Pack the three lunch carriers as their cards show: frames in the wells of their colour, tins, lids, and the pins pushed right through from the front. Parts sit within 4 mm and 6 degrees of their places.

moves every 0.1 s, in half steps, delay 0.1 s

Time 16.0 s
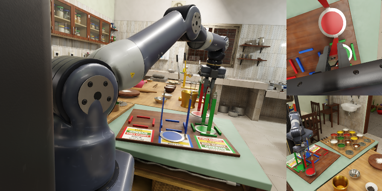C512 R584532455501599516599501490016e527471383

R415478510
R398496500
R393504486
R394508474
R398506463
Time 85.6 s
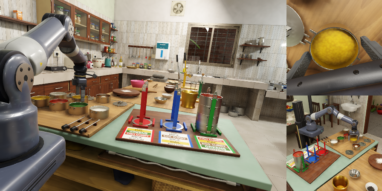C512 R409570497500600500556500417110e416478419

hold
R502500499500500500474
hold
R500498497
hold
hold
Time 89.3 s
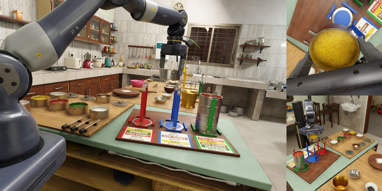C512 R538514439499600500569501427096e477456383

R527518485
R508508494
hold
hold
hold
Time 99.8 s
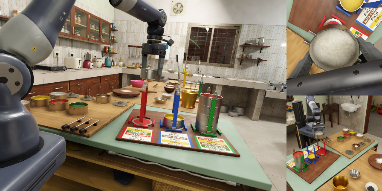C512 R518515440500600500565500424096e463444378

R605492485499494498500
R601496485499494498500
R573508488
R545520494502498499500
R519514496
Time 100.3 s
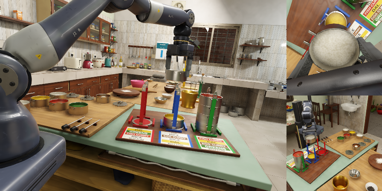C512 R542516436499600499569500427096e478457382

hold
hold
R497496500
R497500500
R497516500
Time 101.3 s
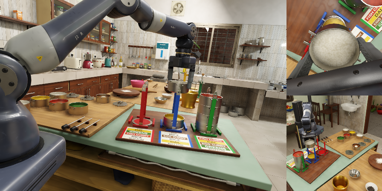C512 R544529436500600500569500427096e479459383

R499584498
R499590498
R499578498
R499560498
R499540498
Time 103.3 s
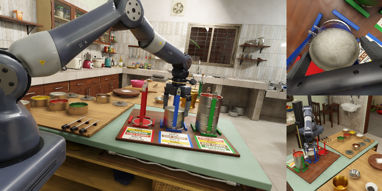C512 R544558436500600500569500428110e483467387

R497482500
R497452500
R494422502
R486410508502498499500
R467414522502496499500
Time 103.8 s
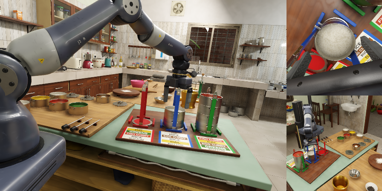C512 R543546437500600500569500428110e481463385

R444432541503492498500
R426446554502488496500
R419454559504488495500
R416464562505488496500
R416482562506488498500
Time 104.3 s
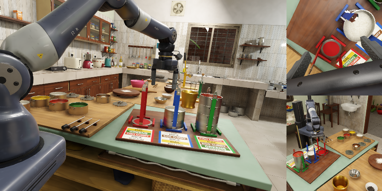C512 R526530450504600503575499434110e470454386

R411494565506488498500
R410498566505488496500
R410502566505486496500
R413508564505486496500
R416518562506488498500
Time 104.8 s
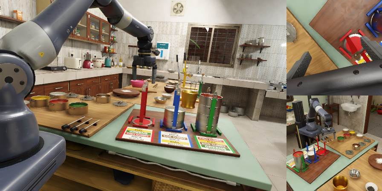C512 R502529468506600508583500444110e458451392

R415530563506488498500
R416536562506488498500
R416538562508488497500
R419534559508488497500
R419534559506488498500
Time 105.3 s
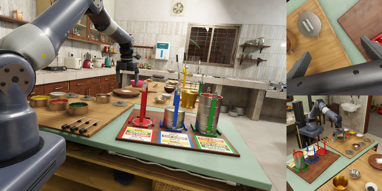C512 R479538486508599514589500454110e448455401

R416536562506488498500
R418536560506488498500
R418536560506488498500
R415536560506488498500
R417536559506488498500
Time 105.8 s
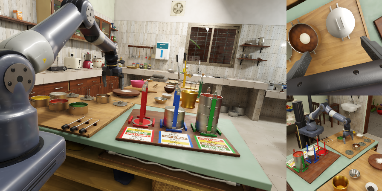C512 R457549503508598519593500464110e438465411

R419536559507488500500
R435538547507490500500
R456540532504492499500
R479530515
hold
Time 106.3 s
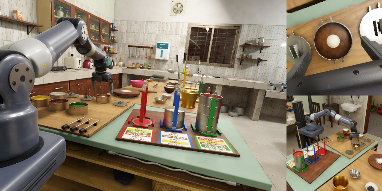C512 R440559516507597524596500472110e430480420

hold
hold
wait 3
R503500498
hold
hold
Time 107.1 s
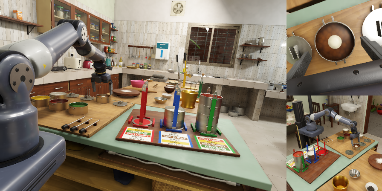C512 R440560517507597525596500472110e429481421

hold
R504520505
R505542511
R505546511500498500500
R503534508
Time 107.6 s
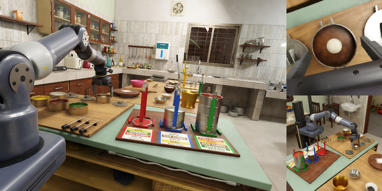C512 R440566518507597524596500473110e430485422

R502518503
hold
R500498497
R500498497500500500474
hold
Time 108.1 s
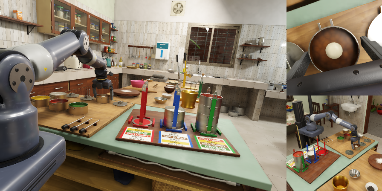C512 R441570519507597525596500473110e430490424

hold
hold
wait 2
R500494497
R505474494
R515450487
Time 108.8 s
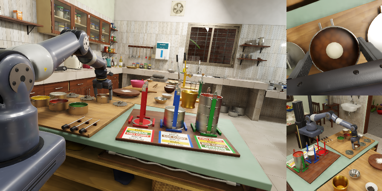C512 R441570519507597524596500473096e430489424

R539436469
R559438452500498500500
R570438444500496500500
R572440442500496500500
R572442442500496500500
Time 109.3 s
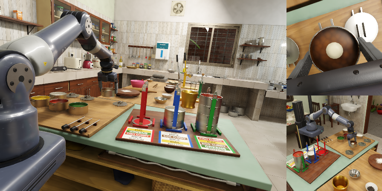C512 R452555510507597525597500475096e436472416

R573442441
R573442441500498500500
R573442441500496500500
R573442441
R572442442500498500500
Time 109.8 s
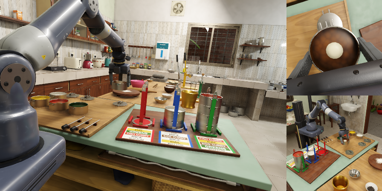C512 R474539493505597525598500478096e446454400

R572442442500496500500
R572442442
R572444442499498498500
R573442441499496498500
R574448438
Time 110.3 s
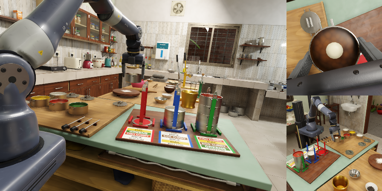C512 R491525479505597525598500481096e451447391

R574458438500498500500
R577472439500496500500
R581484435500496500500
R583490434500496500500
R584490431
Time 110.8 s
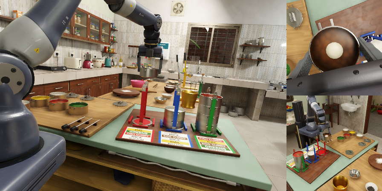C512 R515516460503597525599500485096e461444380

R585492430500496500500
R584490431
R580492434499496498500
R575496440
R556508454502498499500
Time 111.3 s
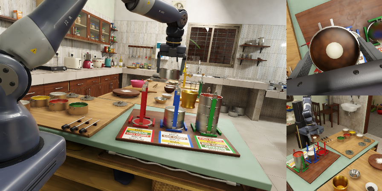C512 R535514443503597525599500488096e469445375

R533518471
R515514487
R504504495
hold
hold
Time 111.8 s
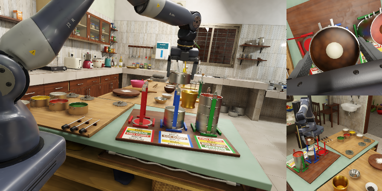C512 R544517436503597526599500489096e474448373

hold
hold
R497496500
R496496501
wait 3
R497518500
R496540498500498500500
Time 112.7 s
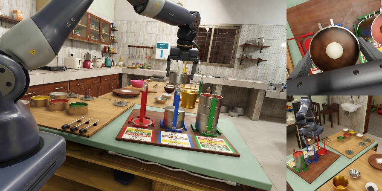C512 R544517437503597526599500489096e474448373

R496558498
R499568498
R500576500
R497578500
R497570500
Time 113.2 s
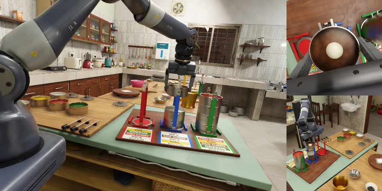C512 R543534437502597526599500490096e477451375

R499560498
R499542498
R498522497
R498508497
hold
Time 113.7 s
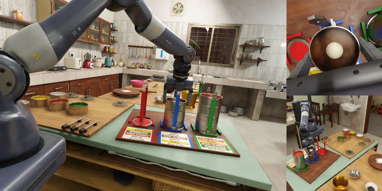C512 R543548437502597526599500490096e480455377

hold
R497498500500500500514
hold
hold
hold
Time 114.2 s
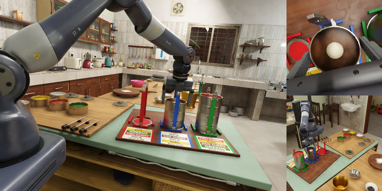C512 R543548437502597525599500490110e480455377

R500494500
R499470498
R494442499
R474426499499504498500
R452430498497506500500
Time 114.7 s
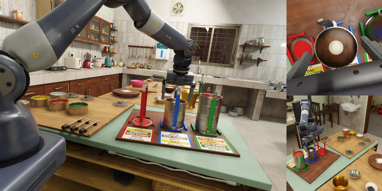C512 R542540437503597526599500490110e478453376

R426446500496510501500
R407462501497512502500
R395472502497514502500
R396474500496514501500
R397474501496512501500
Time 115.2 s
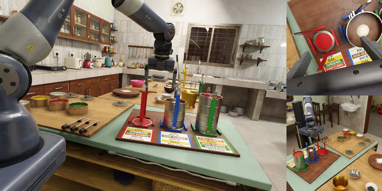C512 R519528437505597522598500479110e462440372

R398474500496512501500
R396476500497514502500
R397482501495514504500
R395494502495514504500
R397506501497514502500
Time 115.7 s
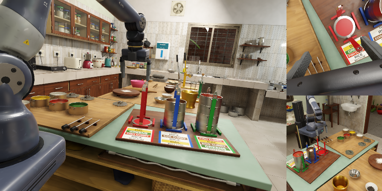C512 R491523438507598517594500466110e445431365

R398516500497512502500
R396522500495512504500
R400524502495514504500
R400524502497514502500
R398526500497514502500
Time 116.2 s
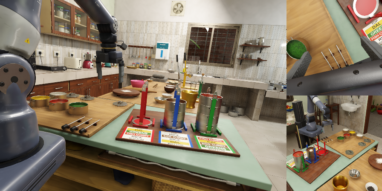C512 R463528439507599513589500454110e435428363

R397526501497514502500
R398526500497512502500
R398526500496512505500
R398524500496514505500
R400524502498514504500
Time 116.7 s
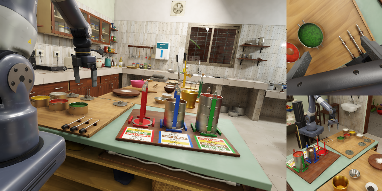C512 R432536440506599508582499442110e425429366

R400524502498514504500
R398526500498514504500
R400526502498512504500
R400526502495512504500
R400524502495514504500
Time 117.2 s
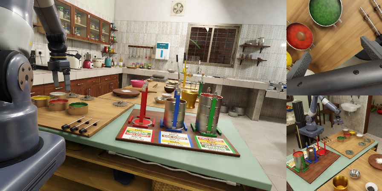C512 R407543441505600505575500433110e418431372

R398524500498514504500
R398524500499514506500
R397524501496514505500
R400524502496512505500
R400526502498512504500
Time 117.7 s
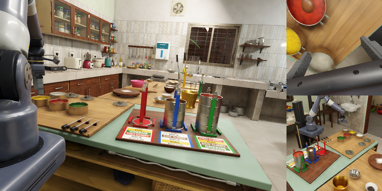C512 R375550442503600501564499423110e402439381

R404526501498514504500
R411528501498512504500
R437532499500508503500
R464534499500504503500
R487520499500502503500
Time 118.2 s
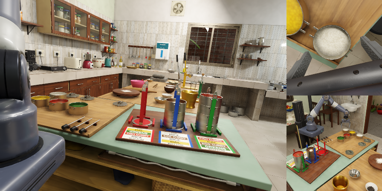C512 R355559442501600499557499418110e391448387

hold
R502498499
hold
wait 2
R504498499
R506498498
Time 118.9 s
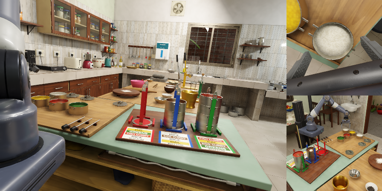C512 R355560442500600499556499417110e390448388

hold
hold
hold
R501522502
R502544503
R502548503
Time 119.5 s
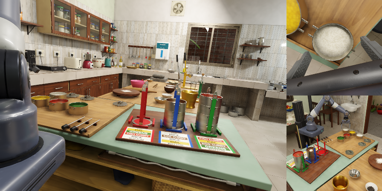C512 R355563443500600499556499417110e389450390

R503536500
R502518499
hold
hold
R502498499500500500474
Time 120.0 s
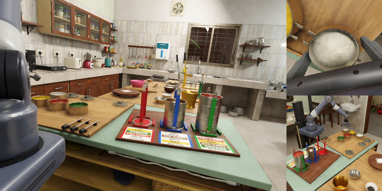C512 R355570443500600499556499417110e388453392

hold
hold
hold
R502494499
R502470499
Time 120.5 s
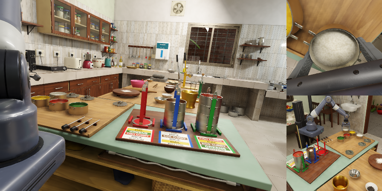C512 R355570443500600499556499417096e388453392

R503442498
R510420497
R523414498
R553432498
R582454497500498500500
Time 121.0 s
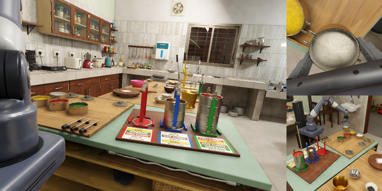C512 R359553443500600500557500418096e396443384

R599466497
R604470496500498500500
R605472495500498500500
R606472496500496500500
R609470497
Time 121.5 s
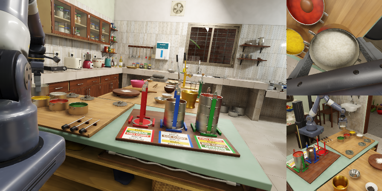C512 R383545442499600499558500418096e407436379

R606470496500498497500
R606470496500498497500
R604472496500496500500
R606472496
R606470496
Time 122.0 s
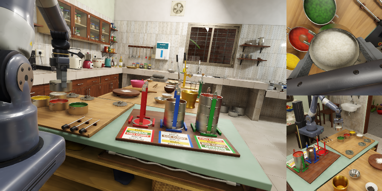C512 R411538441499600499560500420096e420431372

R606470496500498497500
R605472498500496497500
R605472498
R605470498500498500500
R605470498500496500500
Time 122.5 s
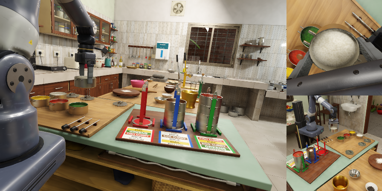C512 R440531440500600499562500422096e429430368

R605472498
R606472496
R606472496502498499500
R606472496502496499500
R604472496499496498500
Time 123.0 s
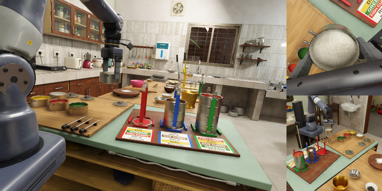C512 R469523439499600500564500423096e438431368

R604472496
R605474498500498500500
R606480496502498499500
R606488496502498499500
R606490496499496498500
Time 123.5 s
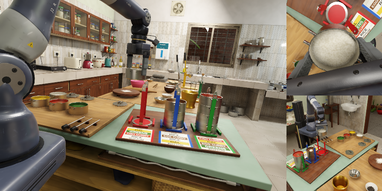C512 R497517437499600499566500425096e450435372

R606492496
R608492495502498499500
R608492495502498499500
R602492497
R595496497500498500500
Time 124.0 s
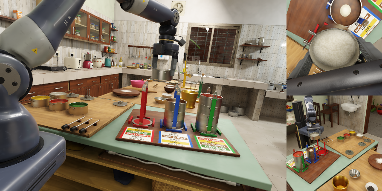C512 R530515436500600499568500427096e471449380

R572508497
R542518496500498497500
R518512497500498497500
hold
hold
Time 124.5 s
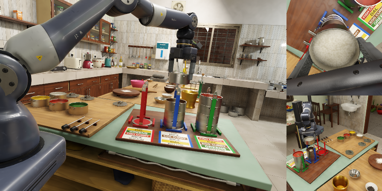C512 R544517436500600499569500428096e478457382

R497496500
hold
hold
R497498500
R494498499
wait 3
